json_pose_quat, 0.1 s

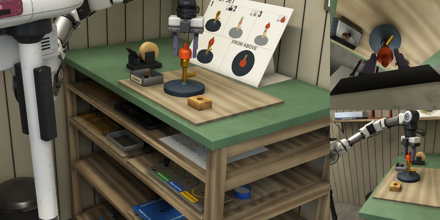R 748 -140 139, -1 0 -100, 45 -89 0, 50. Base. Camera -562 -996 556, 76 54 -37, 59 -81 2
{"arm": {"position": [0.748, -0.140, 0.139], "rotation": [0.001, -0.972, -0.233, 0.002], "gripper": 0.050}, "base": [0.000, 0.000, 0.000]}

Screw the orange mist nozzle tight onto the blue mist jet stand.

{"arm": {"rotation": [0.004, -0.881, -0.472, 0.005]}}
